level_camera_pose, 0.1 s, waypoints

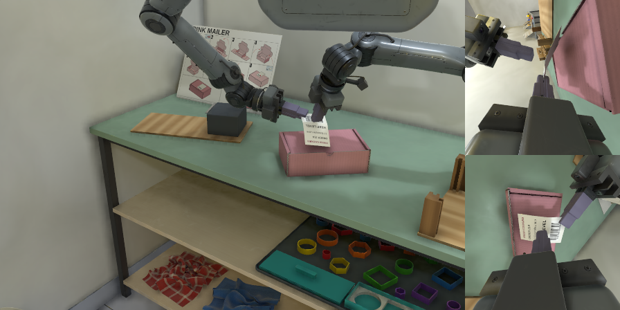R 230 519 1295, -15 88 44, -29 -47 83, 0. L 200 536 1362, 90 17 -40, -3 94 35, 0. Base. Camera 686, -1 44 90, 100 2 0
R558630574485588544471453583000 L550634591590517460497594535000 B500500500

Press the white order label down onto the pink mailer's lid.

R558630574485588544471453584000 L550635591590517460497594535000
